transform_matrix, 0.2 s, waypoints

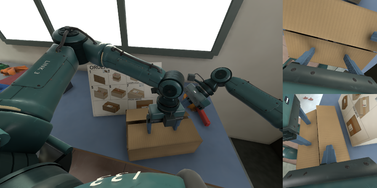R 468 5 144, -35 58 -74, 86 51 -1, 0. L 351 46 131, -1 -1 -100, 51 -86 0, 95. Base. Head 23 39. Camera 108 33 492, 72 30 -63, 39 -92 0
right matrix: -0.370 0.862 -0.347 0.468 0.640 0.507 0.577 0.005 0.673 -0.008 -0.739 0.144; gripper: 0.000
left matrix: 0.860 0.509 -0.009 0.351 0.509 -0.860 -0.005 0.046 -0.011 0.000 -1.000 0.131; gripper: 0.095
base: 0.000 0.000 0.000
head: 0.398 0.679

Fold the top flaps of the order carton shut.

right matrix: -0.368 0.865 -0.341 0.485 0.644 0.501 0.578 0.010 0.671 -0.007 -0.741 0.183
left matrix: 0.866 0.500 -0.010 0.353 0.500 -0.866 -0.001 0.047 -0.009 -0.004 -1.000 0.160
head: 0.395 0.679
